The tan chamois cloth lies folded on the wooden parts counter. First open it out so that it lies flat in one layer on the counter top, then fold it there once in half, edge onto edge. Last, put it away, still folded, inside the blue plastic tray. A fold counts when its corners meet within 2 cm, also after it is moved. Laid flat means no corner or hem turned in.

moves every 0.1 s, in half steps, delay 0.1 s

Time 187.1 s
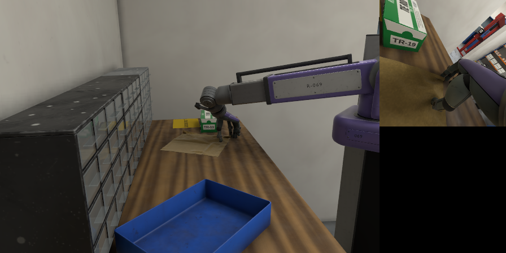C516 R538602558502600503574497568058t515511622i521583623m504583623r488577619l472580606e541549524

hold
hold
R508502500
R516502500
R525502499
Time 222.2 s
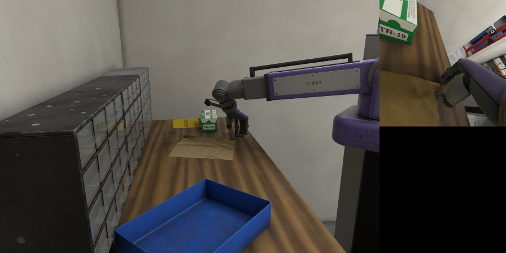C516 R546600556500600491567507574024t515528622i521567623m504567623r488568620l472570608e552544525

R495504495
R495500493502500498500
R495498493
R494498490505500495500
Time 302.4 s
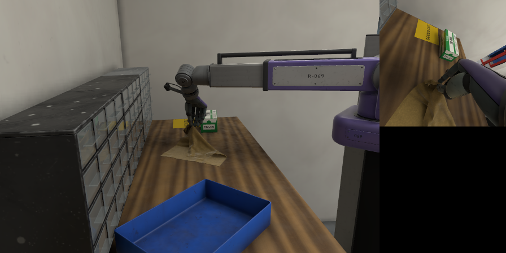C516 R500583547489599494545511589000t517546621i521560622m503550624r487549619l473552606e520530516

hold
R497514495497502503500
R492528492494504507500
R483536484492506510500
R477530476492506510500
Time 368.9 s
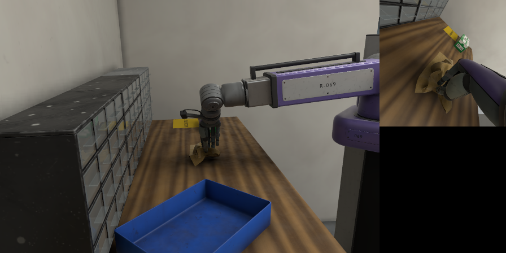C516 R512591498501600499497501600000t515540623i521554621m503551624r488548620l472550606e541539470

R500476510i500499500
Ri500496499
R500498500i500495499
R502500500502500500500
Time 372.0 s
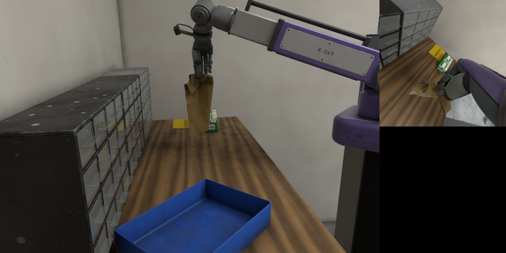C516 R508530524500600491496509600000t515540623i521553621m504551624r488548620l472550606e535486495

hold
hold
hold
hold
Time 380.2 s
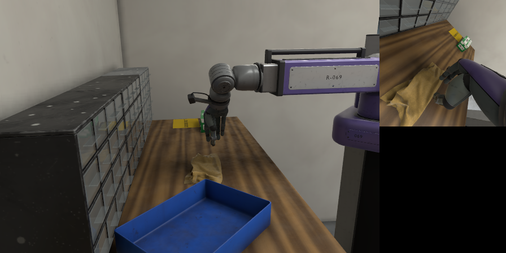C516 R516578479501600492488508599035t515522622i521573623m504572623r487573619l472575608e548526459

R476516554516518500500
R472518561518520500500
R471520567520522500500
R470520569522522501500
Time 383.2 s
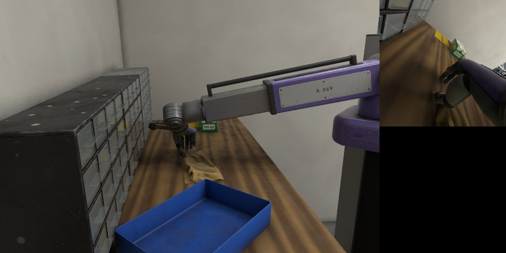C516 R490601520504598518522481596033t514524622i521573623m504572623r487573619l472575608e510553481

R476502507
Rt503495501
hold
R498502500
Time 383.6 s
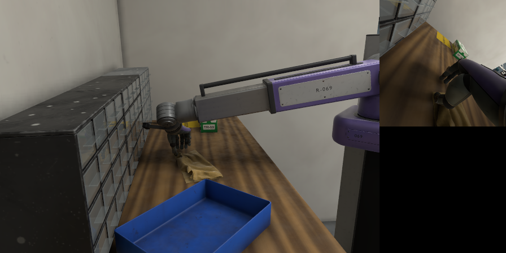C516 R485601521504598518523482595034t514523622i521573623m504572623r487573619l472575608e505553482

hold
Rt503495501
R500498500
R500488500
R500478498500496498500
R500468498500490498500t499500500
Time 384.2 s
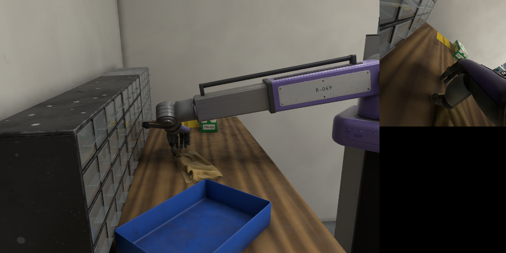C516 R485600521504598518523481595038t517519623i521573623m504572623r487573619l472575608e505552483

R500466498498478500500t498503499
R502470498496468499500t498504499
R505474497495460497500
R505478495495460497500
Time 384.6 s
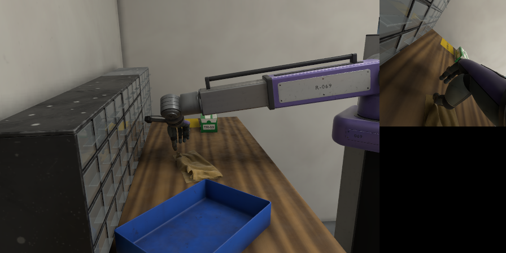C516 R485594521503599517507483598036t516521622i521573623m504572623r487573619l472575608e509547482

R506480491495460497500t499501500
R507484487494460499500
R510486484494458499500
R510490482494458499500
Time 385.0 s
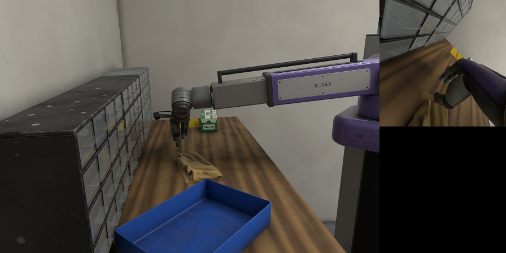C516 R486591519501599514480487597035t515523622i521573623m504572623r487573619l472575608e518543483

R510490482494458499500
R510494482495458497500
R511494480495458497500
R511496480495460497500
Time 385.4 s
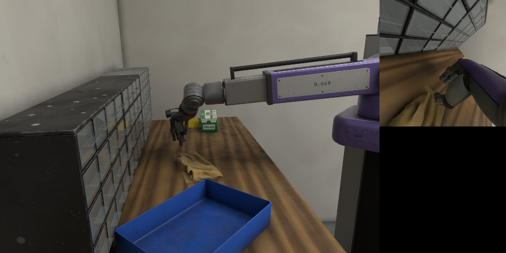C516 R487590515499600510453491588035t515523622i521573623m504572623r487573619l472575608e528540484

R511496480492460498500
R510496482492460498500
R510496482492458498500
R510496482495458497500
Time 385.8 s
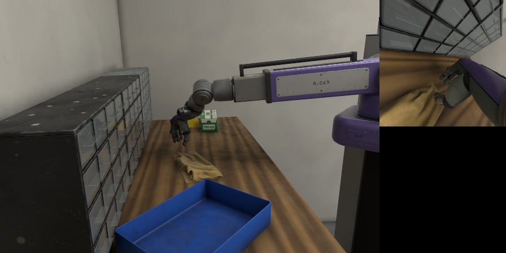C516 R489589511499600505431496572035t515523622i521573623m504572623r487573619l472575608e535538487

R510496482495458497500
R510494482494460499500
R508496483494468499500
R504498491496482499500
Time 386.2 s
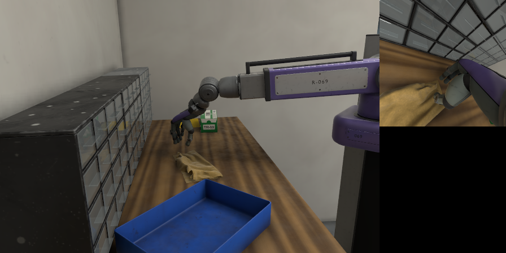C516 R491589507500600502414499551035t515523622i521573623m504572623r487573619l472575608e541537491

hold
hold
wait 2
Rt500496501i499504500m500497499
Rt500487502i498514500m500488495r501489496l501495500
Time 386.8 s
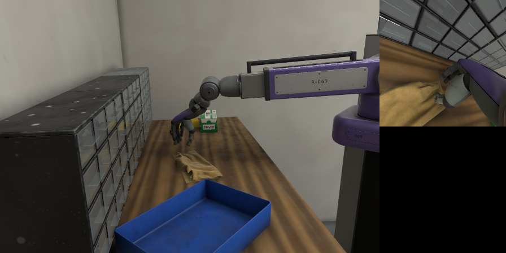C516 R491589507500600500411500547035t515523622i521573623m504572623r487573619l472575608e542536492

Rt500478502i496524498m501474481r501477487l504478496
Rt500472499i495526495m502470470r503465471l508463481
Rm501477471r503469465l508466469
Rt500487498m500490483r503481472l505480469
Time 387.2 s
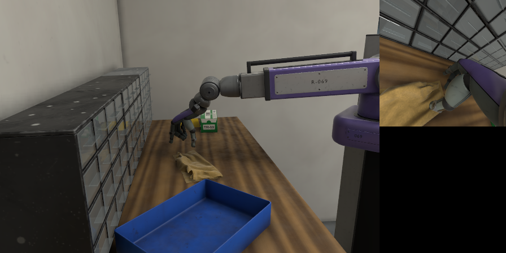C516 R491589507500600500412500547057t515498624i517598621m505544601r489544601l478546599e542536492

Ri499503499m501496492l503492481
Rm501498496l502498493
R502498500500498500500t500501500i500498501r500500498l502499495
R500500502500484500500t500506500i500495502
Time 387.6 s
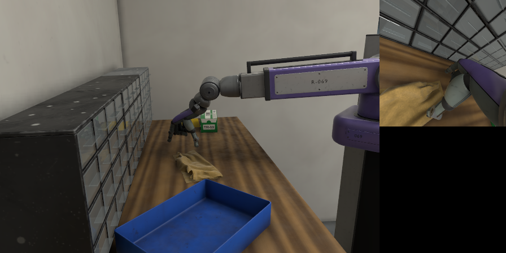C516 R491589507500600500412500547065t515490622i515603619m506537588r491531579l481533574e542536492

R500502502500472500500t500509500i500492502
R499504504500462500500t500511500i500491503l501500499
R499504504500460502500t500511500i500490502
R499504506500460502500t500511500
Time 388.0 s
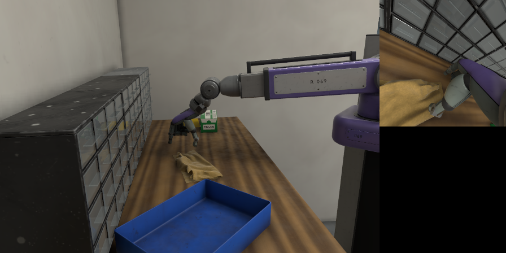C516 R491589507500600501404500529050t515500622i515594621m506536587r491532578l481533571e543537496

R499504504500462502500t500511500i499492501
R499504504500462500500t500509500i499492501
R499506504500460500500t500506500i500490501
R499506504500460500500t500505500i500490501
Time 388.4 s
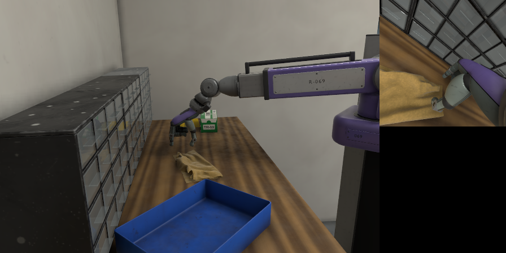C516 R490590508500600501400500503033t515512622i515584623m507536587r491532578l481533571e543538502

R502506502500460502500t500504500i500494500
R502506502500460502500t500505500i500496500
R500506500498460500500t500506500i500495500
R500506500498462500500t500503500i500495500
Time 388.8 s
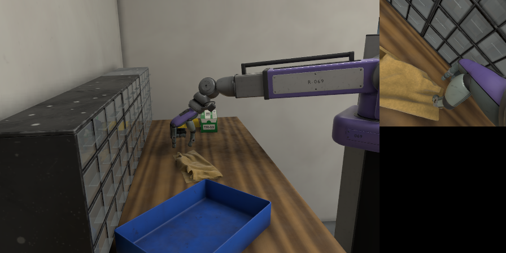C516 R490592509499600500403499476024t515518622i515576623m507536587r491532578l481533571e541539509

R500506500500462500500t501499499i501491499m500500499r500499499l501500499
R502506500500460500500t500496500i500498500m499500500l501500500
R500506500500460500500t500500499
R500506500498460500500t500505500m500500501
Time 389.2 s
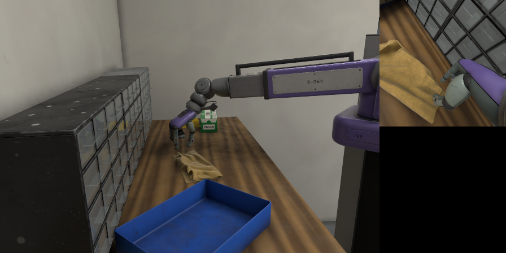C516 R490593509499600500412499452020t515518622i515570623m506536586r491531578l482532570e537540515

R500506500500462502500t500504500i500499500
R500506500500460502500t500504500i500501500
R502506500500462500500
R502508500500466500500i500501500
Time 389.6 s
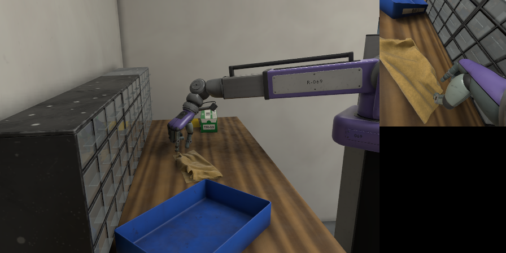C516 R490594509498600499426498433017t515522622i515571623m506536587r491531578l482532571e532542521

R502510500500472500500
R500506498498484500500
R500502498
hold
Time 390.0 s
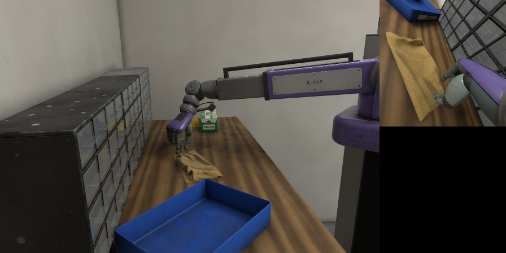C516 R490596509498600498440497420016t515523622i515571623m506536587r491531578l482532571e528544524

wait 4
R502498498
hold
hold
hold
R500508498505500497500
R498518498510502494500
R498524498510502494500
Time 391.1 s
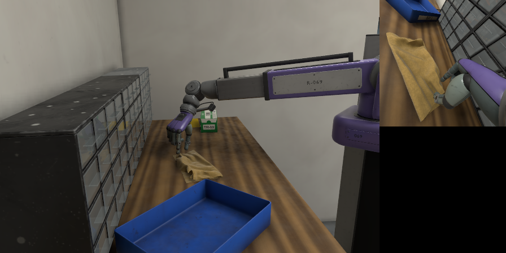C516 R491597509499600499440498420016t515523622i515571623m506536587r491531578l482532571e528544524

R500524498507502495500
R500522498
R500516498
R500508498
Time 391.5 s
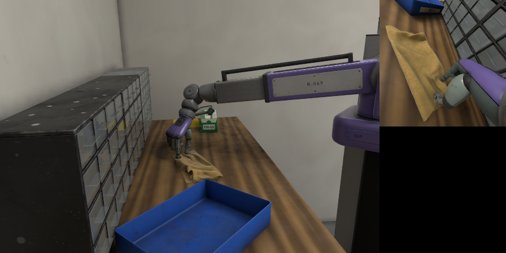C516 R490601509502600504439504421016t515523622i515571623m506536587r491531578l482532571e526546522

Ri500501500
hold
Ri500502500
hold
R500498500
R500490500
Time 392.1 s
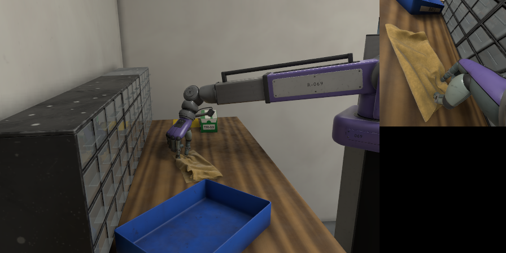C516 R490602509502600503439504421016t515523622i515571623m506536587r491531578l482532571e526547522

R500486498i500502500
R500488498
Ri499500500
Ri500499500
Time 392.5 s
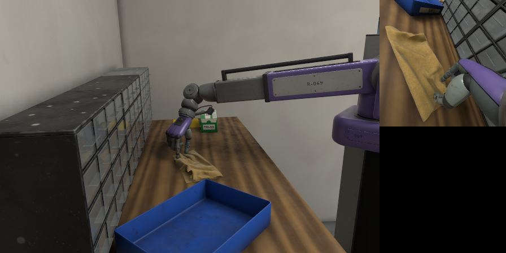C516 R490600509502600504439504421017t515523622i515573623m506536587r491531578l482532571e526546521

hold
R502496498500502500500t500501500i501497500
R502488498498512502500t500504500i500495500
R502480500498522502500t500504499m500500499r500500499l501500500
R500478502497532503500t499500500i500499500r500501500
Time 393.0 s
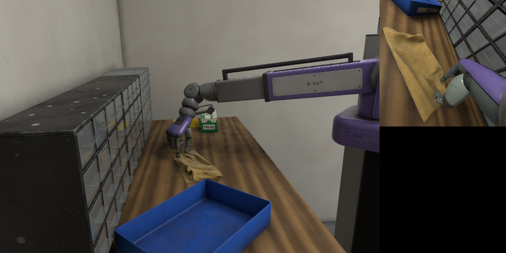C516 R490599509502600503435503424013t515525622i515569623m506536587r491531578l482532571e527545521

R495482503497536503500t500502500i500499500
R492488507497538503500t500504499i501494499r500500499
R488494508497538503500t500500501i500499500r500499500
R488498508497538503500t500499500i500499500
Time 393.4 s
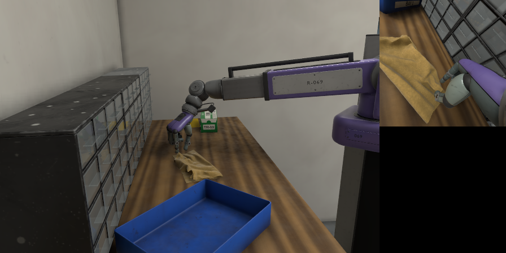C516 R489596510501600501421501439010t515527621i515567623m506536586r491532578l482532570e532543519

R488500508497536503500t500503499i500497499m500499499r500499498l501500499
R493500505499524504500t500501500i500502500m500500501r500500499l500500501
Rl500500501
hold
